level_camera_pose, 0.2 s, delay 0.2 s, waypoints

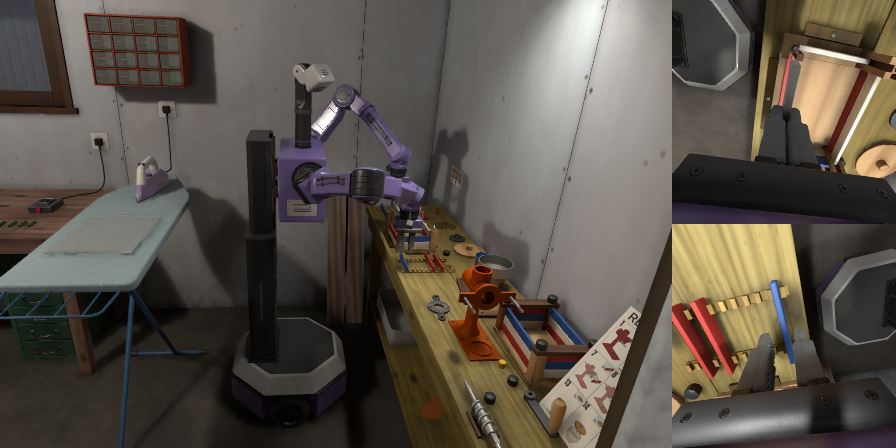R 279 686 1471, 0 100 0, -100 0 -5, 24. L 269 610 1748, 0 100 0, 100 0 9, 6. Base. Camera 760, 1 38 93, 100 -4 0
R570671618500600500400500495024 L567653687500600500600500509006 B500500500

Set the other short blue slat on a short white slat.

R570673617500600500400500491024 L567652687500600500600500510000
